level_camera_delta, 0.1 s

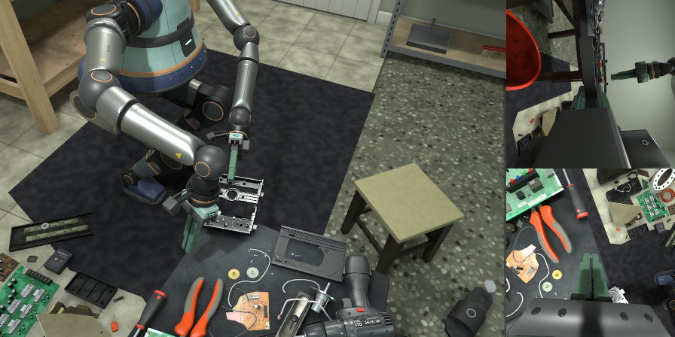R -113 787 503, -23 95 -22, -65 2 76, 3. L -27 851 761, -8 16 -98, -3 -99 -15, 20. Camera 865, 3 73 69, 100 -4 0

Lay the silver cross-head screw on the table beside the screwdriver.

R493512466498485505497 L500500500500500500480
